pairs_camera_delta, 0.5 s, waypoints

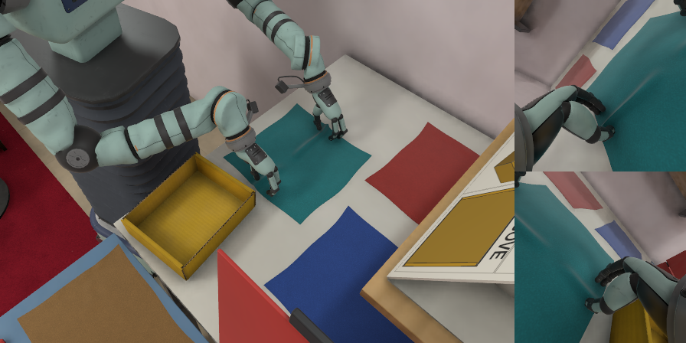R 15 24 927, 2 59 81, 70 57 -43, 32, tips 13 18 104, 18 62 105, 3 65 105. L 170 -100 1014, 2 59 81, -70 -57 44, 30, tips 13 -20 103, 18 -61 105, 4 -65 105. Base. Camera 780, -1 -58 -81

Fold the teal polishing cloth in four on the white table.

R: position x=+0 y=+2 z=+2 rotation rx=-0.2 ry=+0.1 rz=+0.0 grip=-32 thumb thumb_x=+1 thumb_y=+20 thumb_z=-4 index index_x=-1 index_y=-15 index_z=-2 middle middle_x=+0 middle_y=-14 middle_z=-1 | L: position x=+0 y=+1 z=+1 rotation rx=-0.2 ry=+0.1 rz=-0.1 grip=-4 thumb thumb_x=+0 thumb_y=+2 thumb_z=+1 index index_x=+0 index_y=-1 index_z=+1 middle middle_x=+0 middle_y=+4 middle_z=+0 | base forward=+0 left=+0 turn_left=+0.0
